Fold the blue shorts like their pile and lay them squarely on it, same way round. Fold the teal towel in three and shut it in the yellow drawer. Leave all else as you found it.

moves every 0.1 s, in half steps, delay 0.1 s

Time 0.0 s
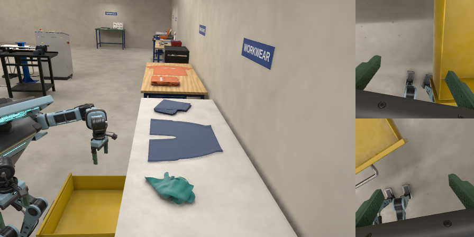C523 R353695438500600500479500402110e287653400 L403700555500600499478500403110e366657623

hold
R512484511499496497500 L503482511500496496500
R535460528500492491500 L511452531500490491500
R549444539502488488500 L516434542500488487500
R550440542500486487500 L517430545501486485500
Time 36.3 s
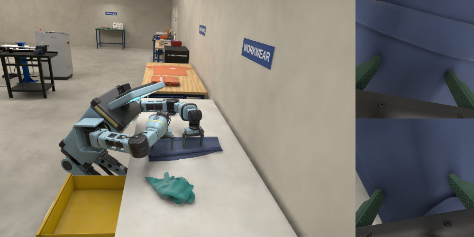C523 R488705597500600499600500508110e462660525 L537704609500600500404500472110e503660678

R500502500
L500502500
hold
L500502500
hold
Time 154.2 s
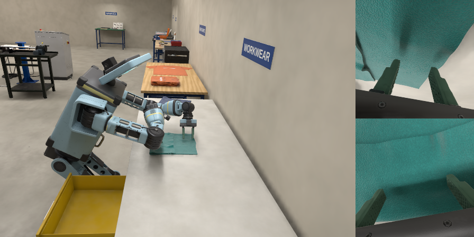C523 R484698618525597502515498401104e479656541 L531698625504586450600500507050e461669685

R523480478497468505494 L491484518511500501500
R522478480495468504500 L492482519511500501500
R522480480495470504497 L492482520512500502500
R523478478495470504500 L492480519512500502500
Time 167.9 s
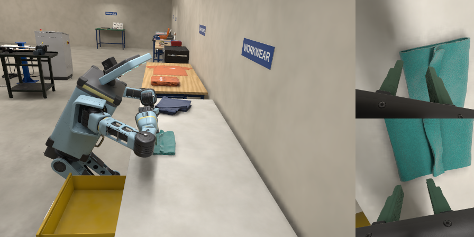C523 R473691584518598502598482508041e471646506 L470690650521598501592481466040e448656724

R512484495500500504500 L513484505505532503500e503464511
R514484496500500504500 L513484505505534503500
R513484498500500504500 L513486505505532503500
R513484498498500504504 L515484506505532503504
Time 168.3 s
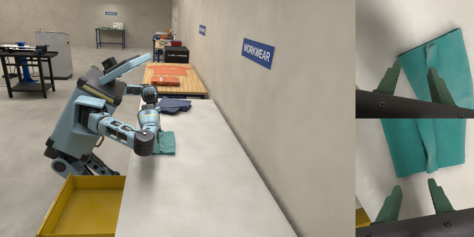C523 R475687583514599502599486508045e471644505 L473686651519598501581484444045e449648726

R514484496498500504500 L515484506505532503500
R514484496500500504503 L513484505505532503500
R512484495 L513486505506532501500
R512482495501500503500 L513486505506532501505
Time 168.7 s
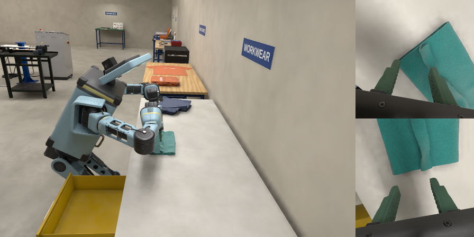C523 R478684582511599501599489508052e471642505 L476683652517598500565488425049e449645726

R514482496500500504500 L513484505505532503500
R514484496500500504504 L513484505505534503500
R514484496500500504500 L513486505505534503500
R514484496500500504500 L513484505505532503504
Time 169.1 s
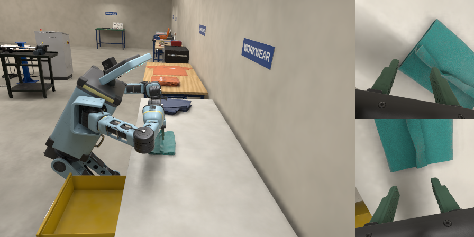C523 R481680581508600501599492508056e471640505 L479680654516599500545493411054e450643726

R511484497500500504500 L513484505505532503500
R512484495498500504505 L513486505505532503500
R514484496498500504500e500480500 L515486506506532501500e504482500
R513484498501500503500e500476500 L513486505504530500500
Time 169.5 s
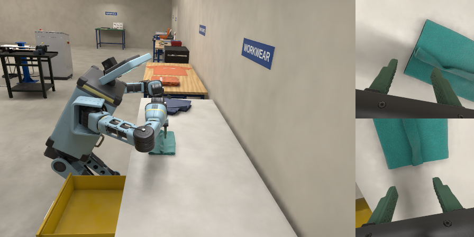C523 R484677580505600501600495508061e471638505 L482676655514599500522497402058e450641726

R506490497 L508490502502518501500
L502496501502506501503
hold
hold
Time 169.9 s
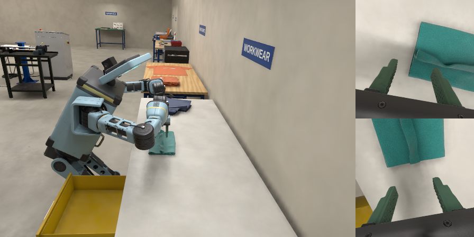C523 R486675580504600501600496508061e471635504 L484674655514599501507500400060e451638726

hold
hold
R504506505499516502500 L506506497499500502500
R508512511499530502503 L510512494
R510514512499536502500 L511514492499500502500
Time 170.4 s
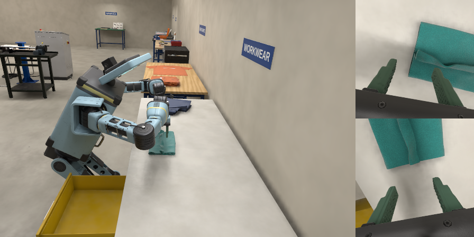C523 R486675580503600500600497500061e471635505 L484675655513599501507500400061e451638725

R508514511500536500500 L511512492499500502503
R508514511502536501500 L509512491501500503500
R508514511502536501500 L509514491501500503500
R508514511500536500500 L511514492
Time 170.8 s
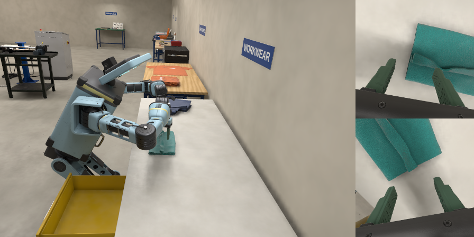C523 R488678583502600500596498473064e473637508 L487678653511599501507500400064e452640723

R508514511500536500500 L511512492499500502500
R508514511502536501503e504502509 L511512492498500504500
R510514512502534501500 L512512490498500504503
R508512511499534502500 L512512490
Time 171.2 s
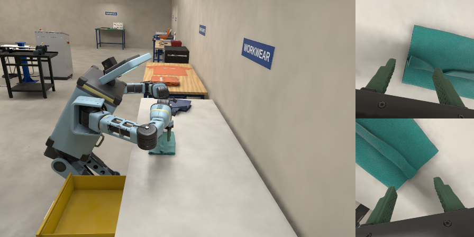C523 R490682585502600500585498448066e474638510 L489681651509600500507499400064e454641721

R508514511499536502500 L511512492501498503503
R508514511502536501500 L510512494
R508514511502536501500 L511512492
R508514511500536500500 L511514492499500502500
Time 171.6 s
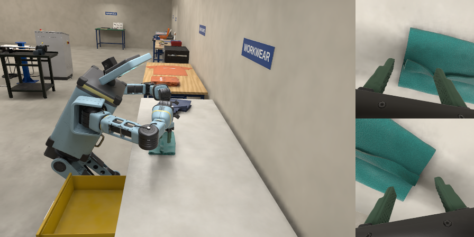C523 R491685588501600499568499427067e475640513 L492683649508600500508500400068e455643719

R508514511500534500504 L509514491
R510514512502534501500 L509512491501500503500
R510514512502536501500 L511512492501500503503
R509520514500534500500 L507520490498500504500
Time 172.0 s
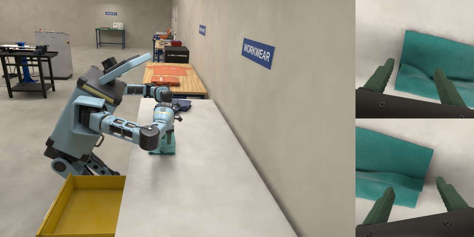C523 R493688590500600500546500411071e476642515 L494686647506600500508500400068e457644716

R508528515500530500500e504508514 L504528488498500504500
R508530515500530500500 L502530488500500504500
R509530514500530500500 L502530488500500504500
R508530515500530500500 L502530488500502504500
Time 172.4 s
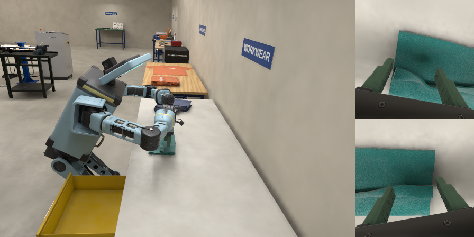C523 R495693594499600500523500403071e476645518 L495692645502600500508500400071e458647714

R509530514500528500500 L502530488500500504500
R506528510500518500500 L500528491
R503528504 L499528497500500500500
R500526500 L500526500
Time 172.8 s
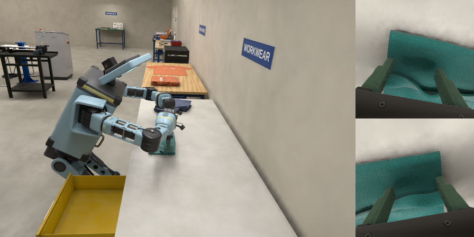C523 R497700596499600499507500400071e477649522 L495698643500600500508500400071e459650711

R499524497 L500524500
R501514498 L500516500
R500506500
L500500500500500500497
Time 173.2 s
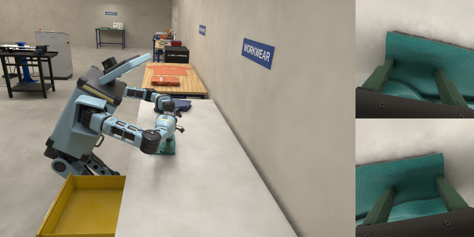C523 R496704596499600500507500400071e476651521 L495703643500600500508500400071e458653711

L500498500500500500496
hold
L500500500500500500503
hold
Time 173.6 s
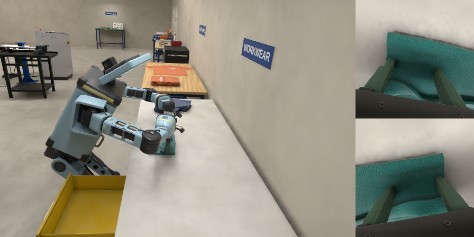C523 R496704596499600500507500400071e476651521 L495702643500600500508500400068e458653711

hold
hold
R487500500 L485500499
R474500498 L472500497e494496511
R468500497501500498500 L467500498
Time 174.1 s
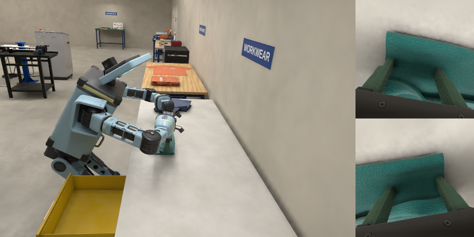C523 R494704596499600500507500400071e476651521 L493703643500600500508500400070e458653711

R465500498 L467500498
R467502498 L467504498
R470500498 L468502497
R472498497 L470500498
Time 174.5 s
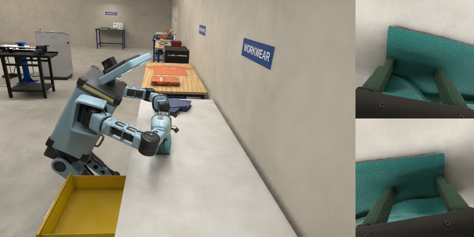C523 R487704595500600500507500400071e475652519 L486703642500600500508500400070e456653713

R474498498 L474498498
R476498499 L479496498
R479496498e501494498 L479496498
R479496498 L478496500
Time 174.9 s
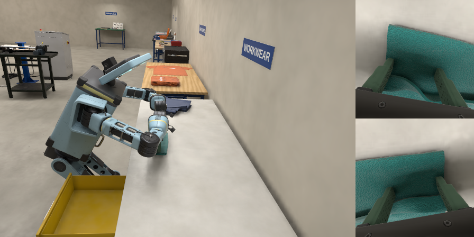C523 R482703595500600500507500400071e474653518 L480702642500600500508500400070e455654715

R478496500 L478496500
R476494499 L477494497
R474492498 L474490498
R474490498 L474488498
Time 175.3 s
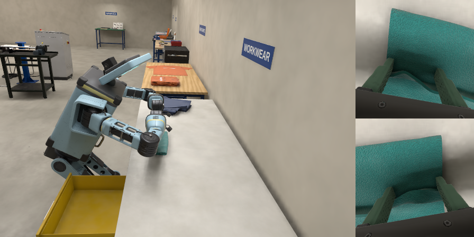C523 R477702594500600500507500400071e474652517 L475701641500600500508500400070e455654716

R474490498 L474490498
R474490498 L474490498
R474490498 L476490499
R485494499 L485494499e501492503
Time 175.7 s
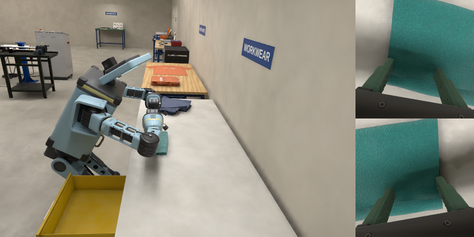C523 R471700594500600500507500400071e474652517 L469699641500600500508500400070e454654716

R496498500 L494498499
hold
hold
R513474498500498496495 L511476506500500496495
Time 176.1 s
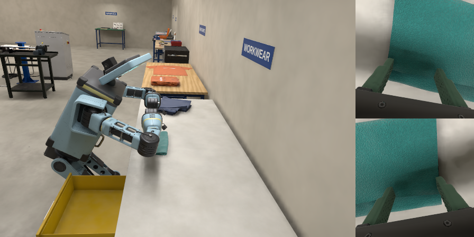C523 R469699594500600500507500400071e474652517 L468698641500600500508500400070e454653717

R523450494500498491490 L520450513500500491490
R527440492500500491500 L524440515500500491500
R525442491500500491495 L524444515502500492495e503454511
R527442492500500491500e505450491 L524442515502500492500e503448511
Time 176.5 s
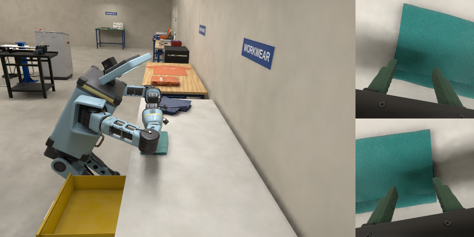C523 R474689592506600500508500400056e475647516 L472688643506600500508500400055e455648718

R524446492500500491500e504436488 L522446514500500491500e499448511
R514466494e500454491 L513466509e498466508
hold
hold
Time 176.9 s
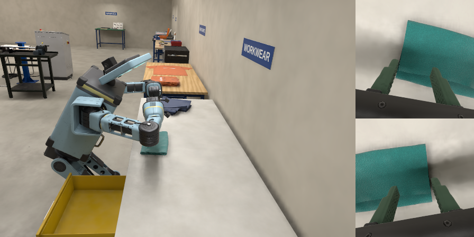C523 R478680591511599500508500400056e476636514 L476679646511599500508500400055e455638720

hold
R498532504500500504500 L502532496502500505500
R495564506499500511500 L504564493501502512500
R495580506499500515500 L505578491499502515500
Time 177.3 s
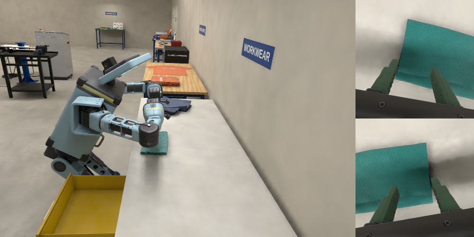C523 R478685591508600500508500400056e475638514 L476684645507600501508501400055e455639720

R495574506500500513500 L504574493498500512500
R495556504501500507500 L502558496
R497540501 L500540500499500502500
R500532500 L500532500
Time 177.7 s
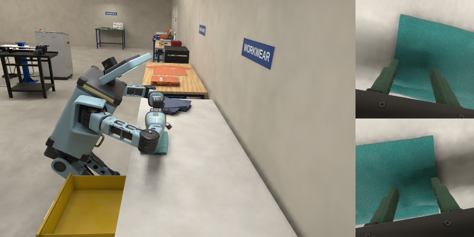C523 R477699592500600500508500400056e475647515 L477698644500600500507500400055e455648718

R500530500e498508499 L500530500
R500518500 L500518500e500502500
hold
R500500500
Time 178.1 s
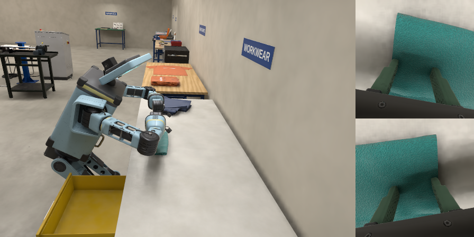C523 R477704592500600500508500400056e474649515 L477703644500600500507500400055e454651718

hold
hold
R500504500 L500504500
R500506500 L500506500
R500508500 L500508500
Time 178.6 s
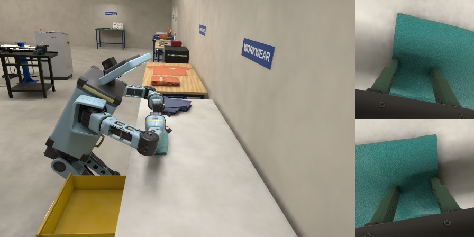C523 R477704592500600500508500400056e474649515 L477703644500600500507500400055e454651718

R500508500 L500508500
R500508500 L500508500
hold
L500506500
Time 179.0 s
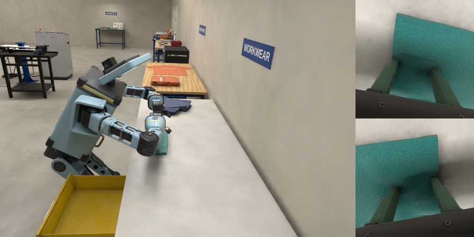C523 R477705592501600500508500400056e474650515 L477704644500600500507500400055e454651718

R500506500500500500492 L500506500502500501493
hold
R499508502499500502494 L499506497500500500490
R501508503 L499508497
R501506503500500500494 L501506498500500500492
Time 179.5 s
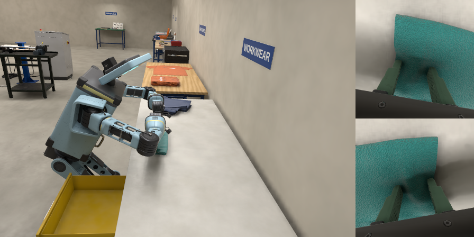C523 R477705593500600501508501400043e474650515 L476704644500600500507500400044e454651718

R500506504500500500500 L500506496
R501508503498500499493 L501508498502500501495
R500508504 L501508498
R501506503499500502495 L501506498502500501493
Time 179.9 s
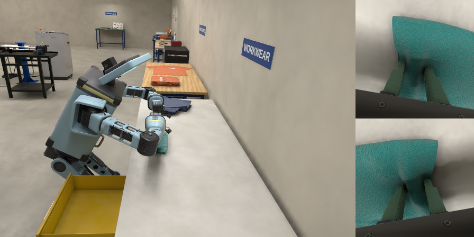C523 R477705594501600500508500400032e474650516 L477704643500600500507500400033e455652717

R501506503 L502506496
R501508503500500500493 L501508498500500500493
R500508504 L501508498
R501506503500502500493 L501508498502500501493
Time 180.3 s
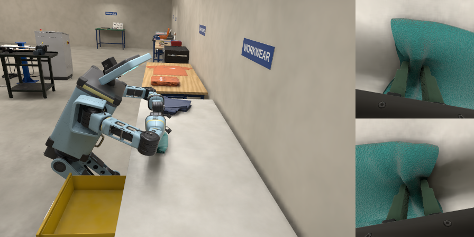C523 R477705594500600500508500400021e475650517 L477704642500600500507500400021e455652716

R500508504
R501508503499500502493 L501508498502500501491
R501506503 L502506496500500500491
R501508503500500500493 L501508498
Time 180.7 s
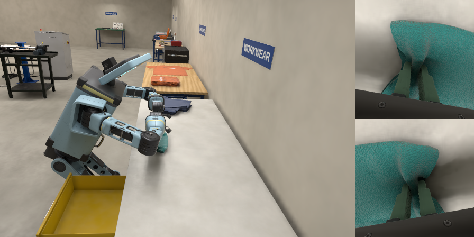C523 R476705595500600500508500400014e475651517 L477704641500600500507500400013e456652715

R500508504 L502508496
R500506504500500500494 L502506496500500500494
R502508505500500500494 L500508496
R502508505500500500494 L501508494
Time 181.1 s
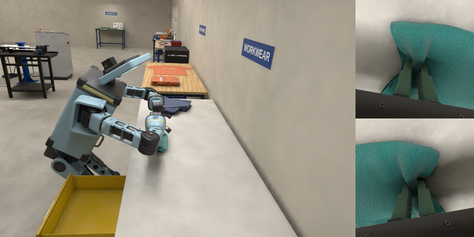C523 R476705596500600500507500400012e475651518 L477704641500600500507500400012e456652715

R500506504
L501506498
hold
hold
hold
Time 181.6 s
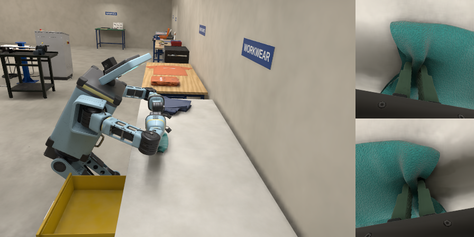C523 R476705596501600500507500400012e475651519 L477704640500600500507500400012e456652714

R502484501 L503484499
R504460502499498502500 L503460499
R504446500 L503446499
R504444500 L503442499500498500500
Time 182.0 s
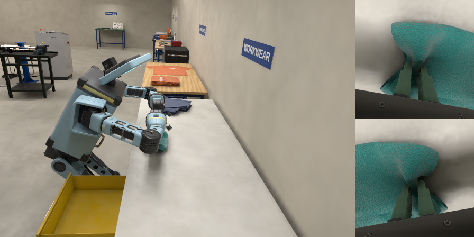C523 R477700597500600500508500400012e476649519 L477699640500600500507500400012e457650715

R509448500 L504448500
R511454501 L509454500
R511458501 L511458501
R512458502 L509456500
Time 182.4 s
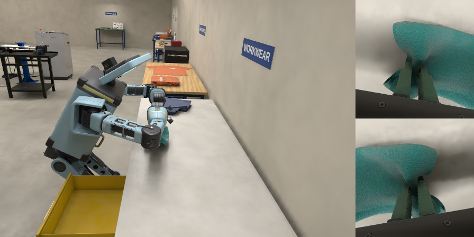C523 R479689597500600500508500400012e477643520 L478688640500600500508500400012e458645714

R512456502e504470505 L508458502e505468498
R511456501e503468504 L509458500e505456498
R511458501 L509458500e504450497
R511462501 L509460500e502460501
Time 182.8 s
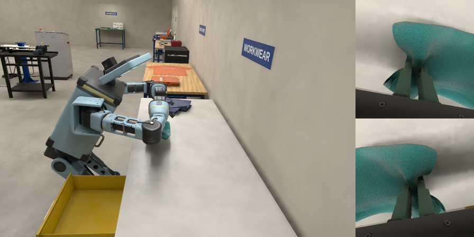C523 R482679597500600500508500400012e478637521 L480678640500600500508500400012e459638713

R507476499 L504476500
hold
hold
hold
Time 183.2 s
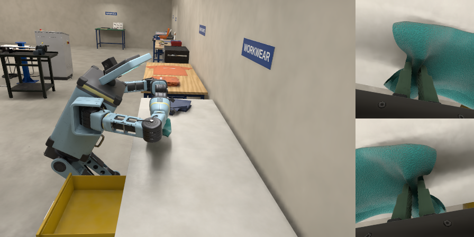C523 R483675597500600500508500400012e478634521 L481674640500600500508500400012e460632713

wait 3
B495500500
B485499500
R496498500 B474498500
B464498499
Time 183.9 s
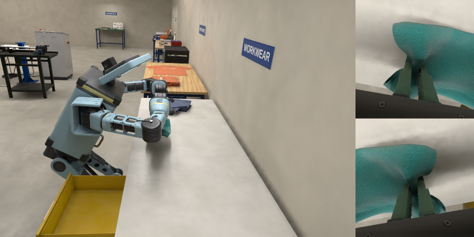C523 R481676597499600500508500400012e476634521 L479674640500600500508500400012e457632713

B455498499
B447497500
B442496500
B437496499
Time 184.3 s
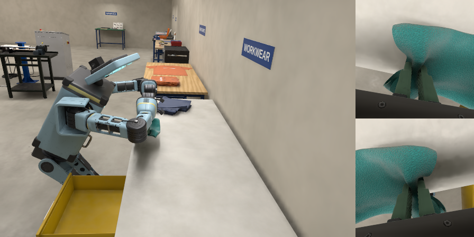C523 R462675594500600500508500400012e457634518 L460674637500600500508500400012e439632710

B434497499
B433497500
B434496500
B437496499
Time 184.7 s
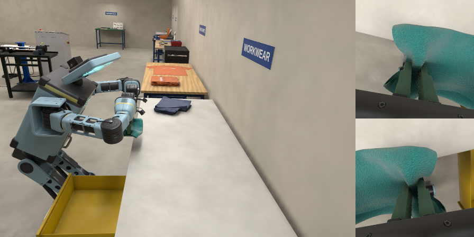C523 R433675589500600500508500400012e429634513 L432674632500600500508500400012e410632706

B441496499
B447497500
B454498500
B462498499
